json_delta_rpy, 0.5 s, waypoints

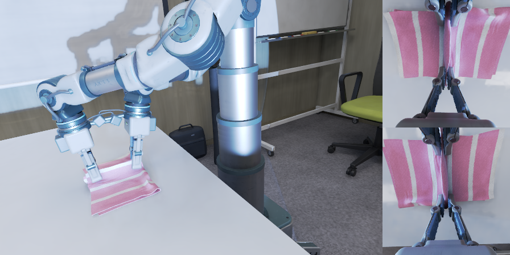R 349 6 29, 21 0 -98, 1 -100 0, 7. L 455 9 29, -11 0 -99, -1 100 0, 3. Base. Camera 435 599 334, -37 -86 -36, -90 43 -10

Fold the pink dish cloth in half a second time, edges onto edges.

{"right": {"position": {"x": -1.8, "y": 0.9, "z": 28.0}, "rotation": {"roll": -0.1, "pitch": -0.2, "yaw": 0.4}, "grip": 0.07}, "left": {"position": {"x": 0.0, "y": 0.0, "z": 28.0}, "rotation": {"roll": 0.1, "pitch": 0.2, "yaw": 0.3}, "grip": 0.02}, "base": {"forward": 0.1, "left": 0.1, "turn_left": 0.0}}
